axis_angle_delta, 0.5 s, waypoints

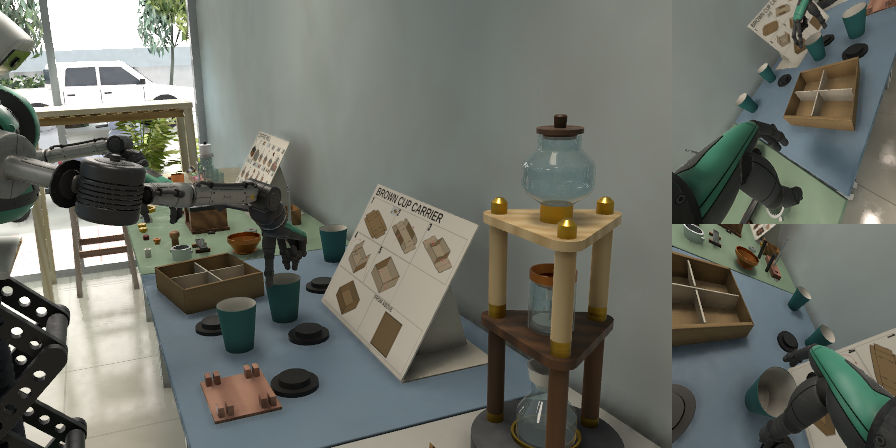R 589 -137 106, -1 0 -100, 64 77 0, 96, tips 15 -10 123, 24 104 125, 7 104 125, -10 40 66, -21 39 59. L 388 319 151, -1 -1 -100, -84 55 0, 62, tips 15 -8 125, 24 -85 125, 7 -85 125, -10 -40 66, -22 -39 59. Base. Camera 251 -1436 557, 33 91 -25, 94 -35 -4

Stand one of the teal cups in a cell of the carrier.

right position: 0.0 0.0 -2.4; rotation: 0.11 -0.98 -0.19 0.1; thumb: 0.0 0.1 0.0; index: 0.0 0.0 0.0; middle: 0.0 0.0 0.0; ring: 0.0 0.0 0.0; little: 0.0 0.0 0.0
left position: 0.0 0.0 0.0; gripper: 6.2; thumb: 0.0 0.0 0.0; index: 0.0 -0.1 0.0; middle: 0.0 0.0 0.0; ring: 0.0 -0.1 -0.1; little: 0.0 0.0 0.0
base: -0.1 0.1 0.0
